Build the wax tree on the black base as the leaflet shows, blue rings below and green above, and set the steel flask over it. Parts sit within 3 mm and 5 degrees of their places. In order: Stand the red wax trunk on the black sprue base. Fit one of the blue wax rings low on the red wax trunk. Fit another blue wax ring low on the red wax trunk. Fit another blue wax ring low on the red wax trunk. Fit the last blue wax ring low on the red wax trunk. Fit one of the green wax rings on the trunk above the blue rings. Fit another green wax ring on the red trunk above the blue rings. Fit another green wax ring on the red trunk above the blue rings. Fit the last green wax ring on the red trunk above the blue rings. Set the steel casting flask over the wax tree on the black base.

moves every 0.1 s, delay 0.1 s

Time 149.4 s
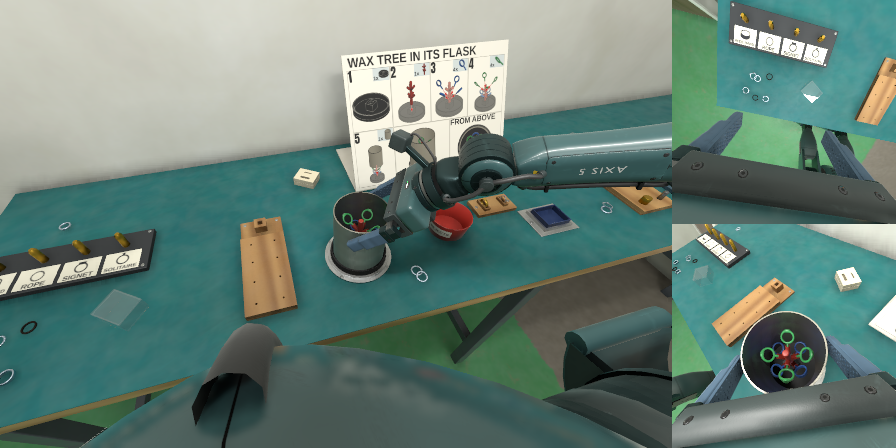C549 R512595336434571522531499595110e616533296 L387552292500600500597500525110e375503217 E485548

R519473493
R519469493
R520465494
R517468495
R513477496
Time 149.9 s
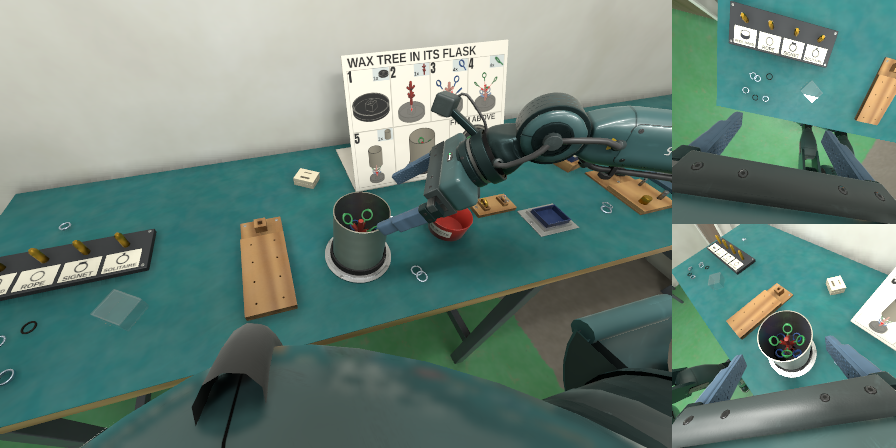C549 R523579332434571522532500595110e624535282 L387552292500600500597500525110e375503217 E485548

R508486498
hold
hold
hold
hold
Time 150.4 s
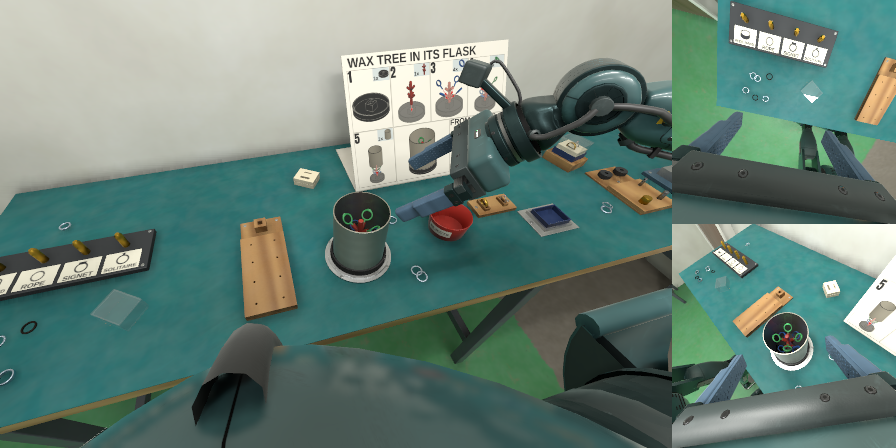C549 R527571331434571522531500595110e626536278 L387552292500600500597500525110e375503217 E485548

hold
R500500501
hold
hold
hold
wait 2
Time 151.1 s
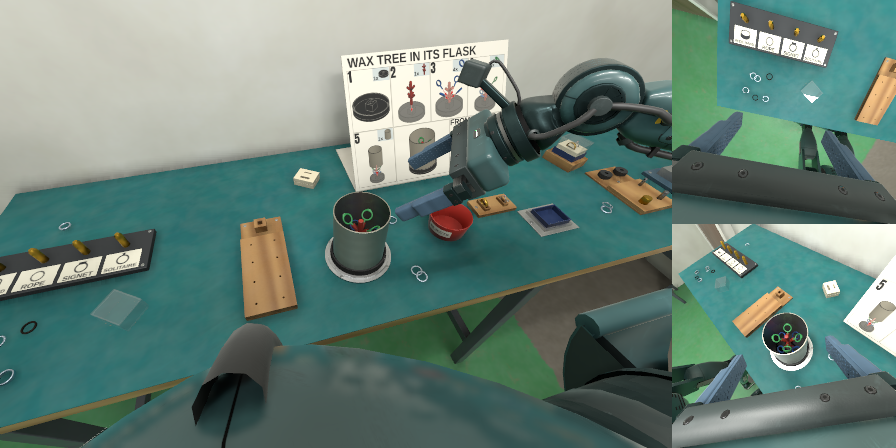C549 R527572331434571522531500595110e626536278 L387552292500600500597500525110e375503217 E485548

hold
hold
hold
hold
hold
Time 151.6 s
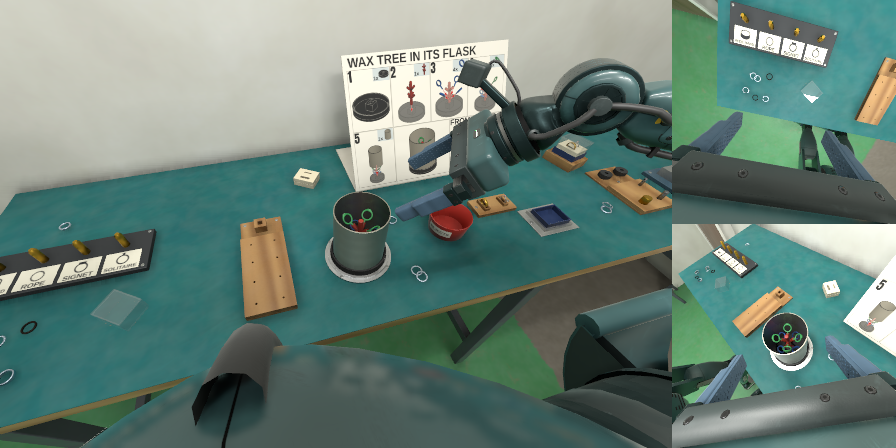C549 R527572331434571522531500595110e626536278 L387552292500600500597500525110e375503217 E485548

done
